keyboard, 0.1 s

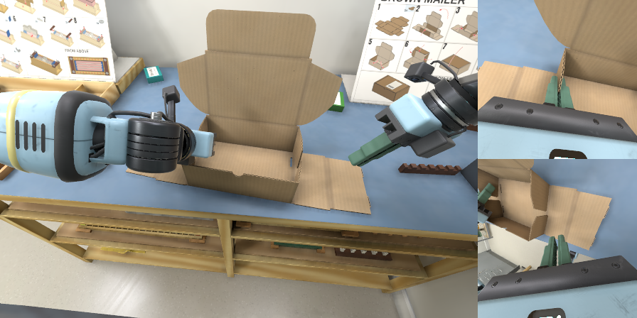R 217 278 245, -46 88 11, 88 42 23, 5. L -90 346 366, 16 65 74, 98 0 -20, 3. Base. Camera 1267, 0 75 66, 100 0 0

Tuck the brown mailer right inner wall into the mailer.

R> d17 f2 w2 k2 e5 j2 x5 L> a1 w1 l2 z2
